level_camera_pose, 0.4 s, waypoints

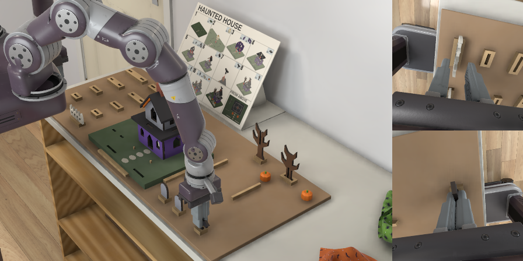R -8 1059 1237, -1 100 0, -80 -1 -59, 6. L -481 1010 1878, 0 100 0, 80 0 60, 28. Base. Camera 1107, -1 54 84, 100 2 0
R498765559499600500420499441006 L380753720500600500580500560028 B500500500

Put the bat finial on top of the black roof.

R498757561500600500420500440000 L380753719500600500580500560028
